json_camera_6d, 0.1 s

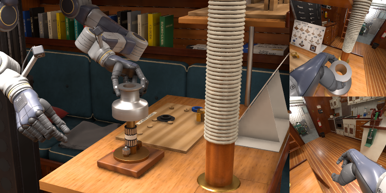R -189 87 942, 71 65 25, 6 30 -95, 20, tips 15 23 124, 15 71 125, 6 43 74, -10 41 66, -21 39 59. L -43 -14 1225, 14 88 -45, -98 7 -17, 52, tips 15 -11 124, 24 -77 125, 6 -77 125, -10 -43 56, -22 -42 51. Base. Camera 1440, -1 -96 -29
{"right": {"position": [-0.189, 0.087, 0.942], "rotation": [0.698, -0.694, -0.176, 0.058, 0.299, -0.953], "gripper": 0.020, "thumb": [0.015, 0.023, 0.124], "index": [0.015, 0.071, 0.125], "middle": [0.006, 0.043, 0.074], "ring": [-0.010, 0.041, 0.066], "little": [-0.021, 0.039, 0.059]}, "left": {"position": [-0.043, -0.014, 1.225], "rotation": [0.122, -0.462, -0.879, -0.983, 0.065, -0.171], "gripper": 0.052, "thumb": [0.015, -0.011, 0.124], "index": [0.024, -0.077, 0.125], "middle": [0.006, -0.077, 0.125], "ring": [-0.010, -0.043, 0.056], "little": [-0.022, -0.042, 0.051]}, "base": [0.000, 0.000, 0.000]}

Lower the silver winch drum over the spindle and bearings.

{"right": {"position": [-0.190, 0.087, 0.942], "rotation": [0.698, -0.694, -0.175, 0.057, 0.298, -0.953], "gripper": 0.019, "thumb": [0.015, 0.023, 0.124], "index": [0.015, 0.071, 0.125], "middle": [0.006, 0.044, 0.075], "ring": [-0.010, 0.040, 0.065], "little": [-0.021, 0.039, 0.060]}, "left": {"position": [-0.043, 0.014, 1.234], "rotation": [0.123, -0.462, -0.878, -0.983, 0.065, -0.172], "gripper": 0.037, "thumb": [0.020, -0.041, 0.119], "index": [0.023, -0.064, 0.123], "middle": [0.006, -0.063, 0.122], "ring": [-0.010, -0.042, 0.056], "little": [-0.021, -0.041, 0.051]}, "base": [0.000, 0.000, 0.000]}
